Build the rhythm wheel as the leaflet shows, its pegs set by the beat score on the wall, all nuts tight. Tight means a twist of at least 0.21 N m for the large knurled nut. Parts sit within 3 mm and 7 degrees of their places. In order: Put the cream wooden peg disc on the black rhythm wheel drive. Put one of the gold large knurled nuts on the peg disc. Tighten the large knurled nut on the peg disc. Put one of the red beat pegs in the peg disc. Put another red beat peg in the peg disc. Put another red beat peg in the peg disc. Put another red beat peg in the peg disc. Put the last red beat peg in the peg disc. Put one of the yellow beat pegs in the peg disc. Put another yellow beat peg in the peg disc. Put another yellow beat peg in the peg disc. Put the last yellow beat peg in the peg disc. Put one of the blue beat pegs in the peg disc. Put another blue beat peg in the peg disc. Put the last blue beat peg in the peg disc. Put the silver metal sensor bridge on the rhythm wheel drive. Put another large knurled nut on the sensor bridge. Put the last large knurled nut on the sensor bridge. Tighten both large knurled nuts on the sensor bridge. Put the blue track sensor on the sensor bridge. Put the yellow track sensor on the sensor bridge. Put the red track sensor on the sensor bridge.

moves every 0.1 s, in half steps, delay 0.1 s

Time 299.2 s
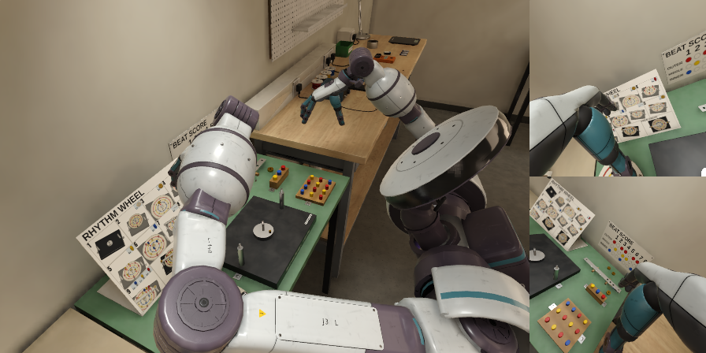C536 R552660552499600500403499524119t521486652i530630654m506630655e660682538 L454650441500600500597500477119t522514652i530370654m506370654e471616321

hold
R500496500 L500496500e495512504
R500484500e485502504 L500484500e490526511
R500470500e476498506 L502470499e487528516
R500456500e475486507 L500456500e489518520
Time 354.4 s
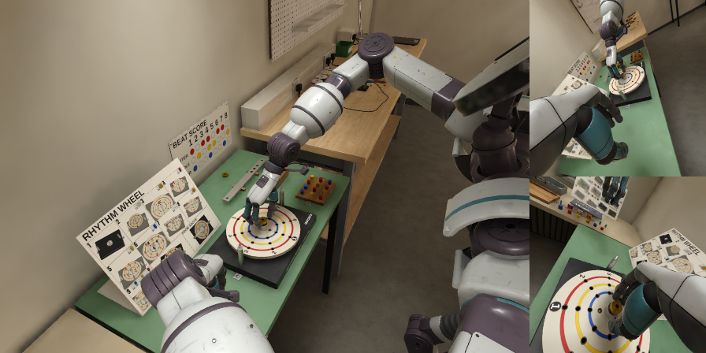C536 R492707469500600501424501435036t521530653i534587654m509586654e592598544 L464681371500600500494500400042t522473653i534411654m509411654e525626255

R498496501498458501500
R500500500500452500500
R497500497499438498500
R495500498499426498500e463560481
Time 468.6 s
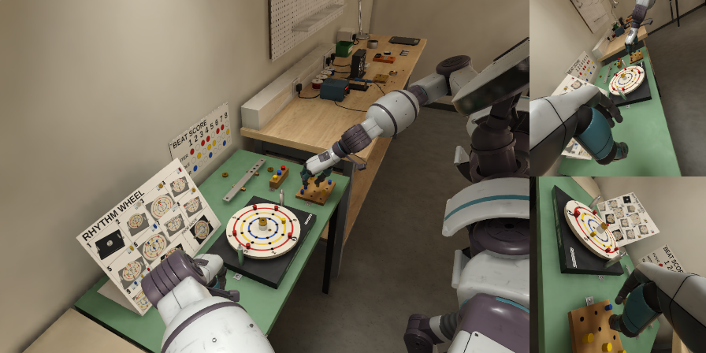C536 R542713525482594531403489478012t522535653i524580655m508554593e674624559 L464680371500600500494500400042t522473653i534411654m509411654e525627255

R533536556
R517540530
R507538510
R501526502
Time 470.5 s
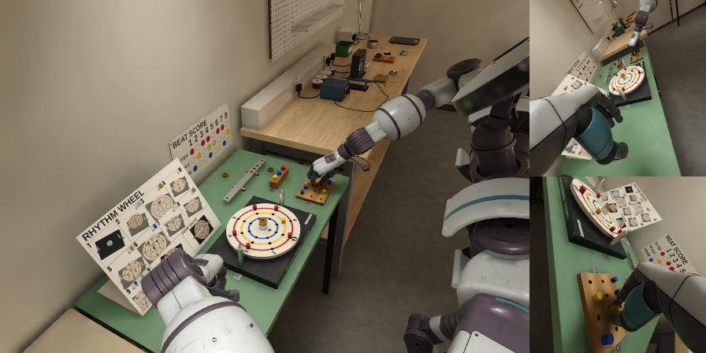C536 R549724537483594531403489478001t521543654i524575656m508554593e682626557 L464680371500600500494500400042t522473653i534411654m509411654e525627255

Rt501506498i501494498m501500498
Rt501510497i501491497m501499496
Ri501491497
R500498500t502511497i502489497m500500496
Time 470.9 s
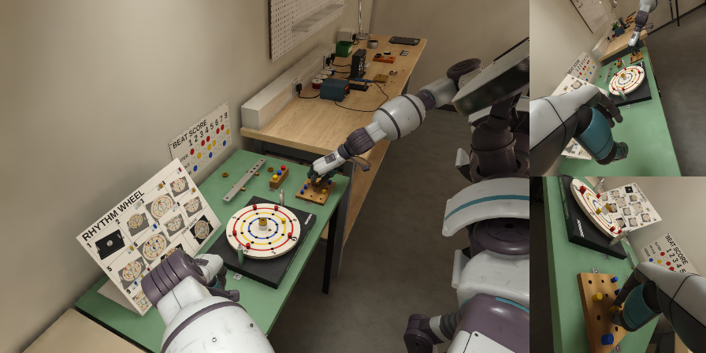C536 R549724537483594531403489478000t521543653i524573655m509554591e682627557 L464680371500600500494500400042t522473653i534411654m509411654e525627255

R500492500i502490497m500500496
R500480500m500500496
R498466501i501490497m500500496
R494450496
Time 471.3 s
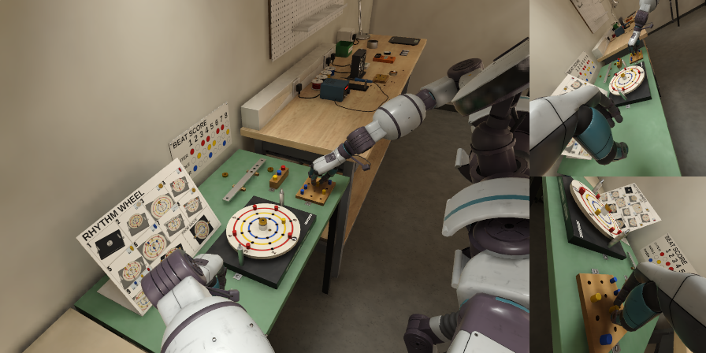C536 R549722537483594531403489478000t521543653i525573655m509554586e683626557 L464680371500600500494500400042t522473653i534411654m509411654e525627255

R489436490m500500496e504480500
R476424480
R458420468
R443426453499500498500m500501498
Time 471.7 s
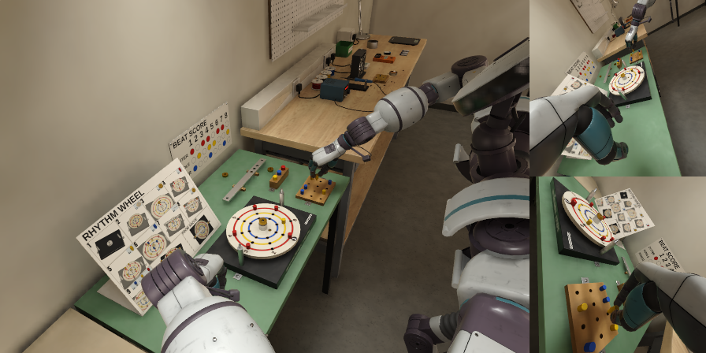C536 R547709535482593531403489478000t521543653i524573655m509554581e684623556 L464680371500600500494500400042t522473653i534411654m509411654e525627255

R431434445
R424446439
R420458434m500501499e389472515
R416466432e380472510
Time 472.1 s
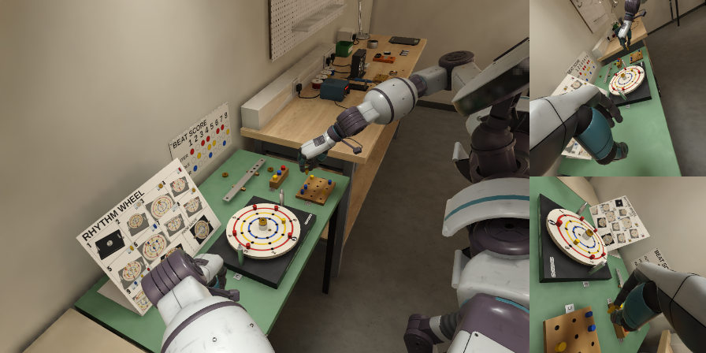C536 R534696524483594530403489478000t521543653i524573655m509555580e669619560 L464680371500600500494500400042t522473653i534411654m509411654e525627255

R413474431e373476503
R413482429e372484496
R413488429501500502500e377488492
R415496428e375492484
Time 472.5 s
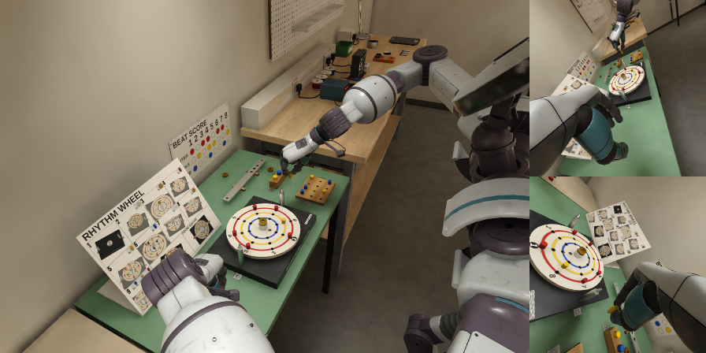C536 R516690510483594530403490478000t521543653i524573655m509556579e644614561 L464680371500600500494500400042t522473653i534411654m509411654e525627255

R415502428e380498480
R410504428e376500471
R413516429e384508467
R415526430e385516460
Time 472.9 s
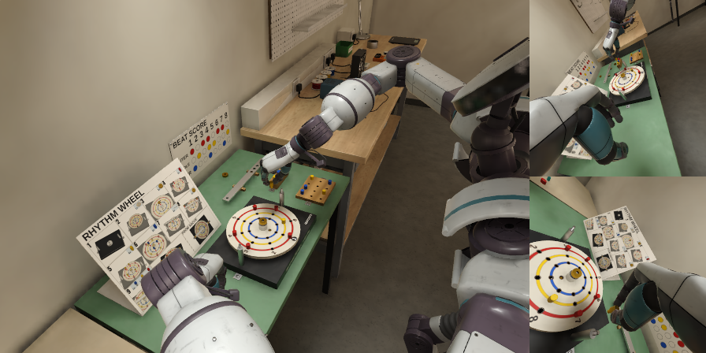C536 R498690496483594530403490478000t521544653i524573655m509556579e618613556 L464680371499600500494500400042t522473653i534411654m509411654e525627255

R419532433e395522458
R428546439e406530458
R439552450e422536462
R456556464e447538473
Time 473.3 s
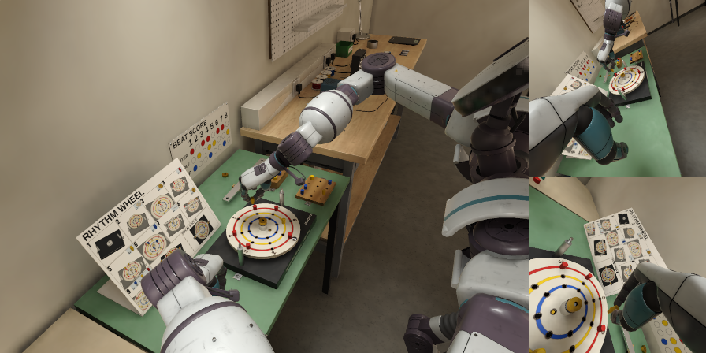C536 R481697482483594530403490478000t521544653i524573655m509556579e596616548 L464680371500600500494500400042t522473653i534411654m509411654e525627255

R474556481e468540481
R488542492e485530491
R497530499e497522497
R502518499e500512500
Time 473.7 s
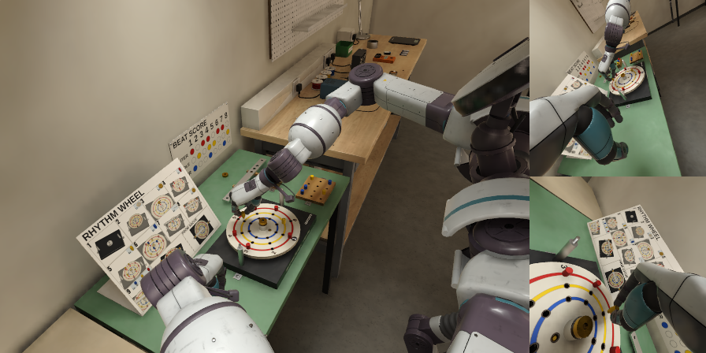C536 R474707477483594530403490478000t521544653i524573655m509556579e587623543 L464680371500600500494500400042t522473653i534411654m509411654e525627255

hold
hold
hold
hold
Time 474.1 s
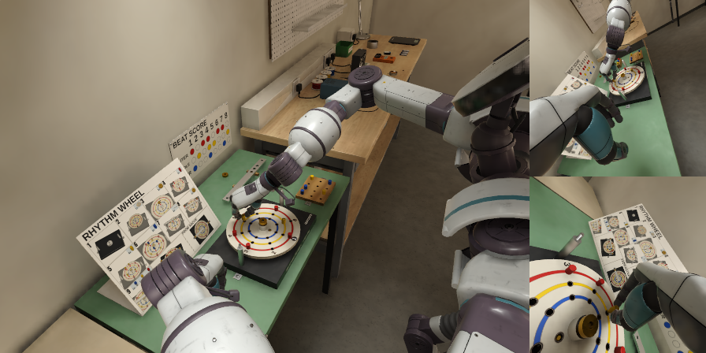C536 R474709476483594530403489478000t521544653i524573655m509556579e587625543 L464680371500600500494500400042t522473653i534411654m509411654e525627255

hold
R501500502
hold
R501500502
R501502502
R501504502
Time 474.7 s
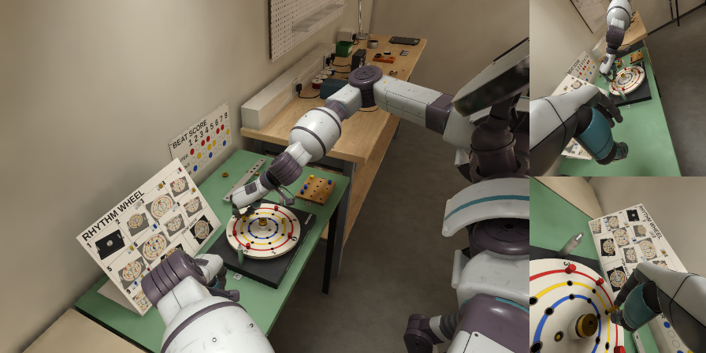C536 R475709477483594530403489478000t521544653i524573655m509556579e587625543 L464680371500600500494500400042t522473653i534411654m509411654e525627255

R502506499
R502506499
R500508500
R500508500
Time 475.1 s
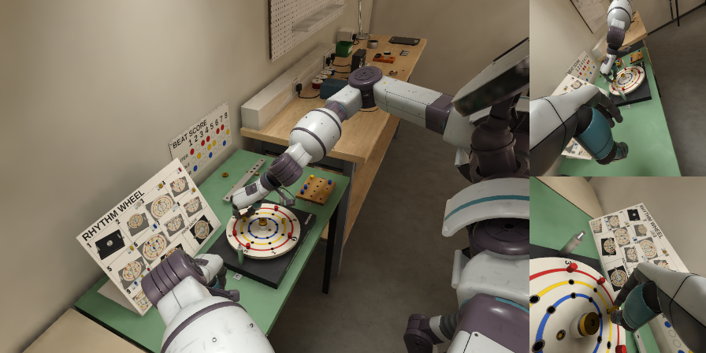C536 R475710477483594530403489478000t521544653i524573655m509556579e588625543 L464680371500600500494500400042t522473653i534411654m509411654e525627255

R500510500
R500508500
R500508500
hold
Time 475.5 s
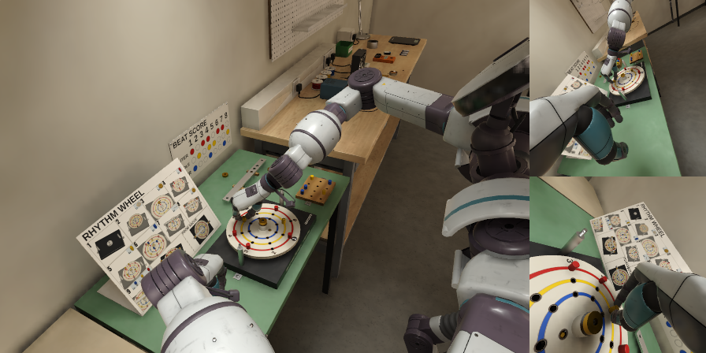C536 R475712477483594530403489478000t521544653i524573655m509556579e587627543 L464680371500600500494500400042t522473653i534411654m509411654e525627255

R500504500
hold
hold
hold
R500500500t501505499i500495499
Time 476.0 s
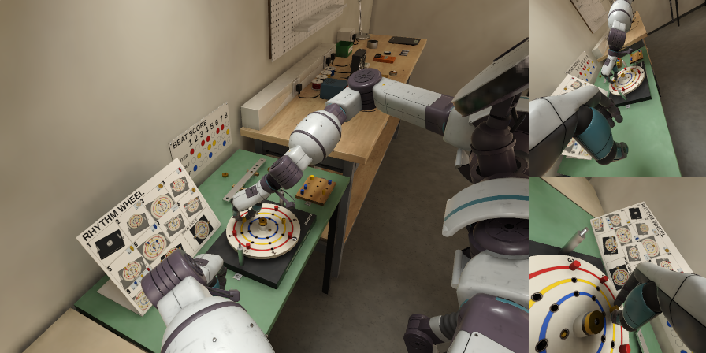C536 R475713477483594530403489478000t521544653i524573655m509556579e587627543 L464680371500600500494500400042t522473653i534411654m509411654e525627255

Rt499500500i500499500
Rt500499500i500501500
hold
Rt500499500i500501500
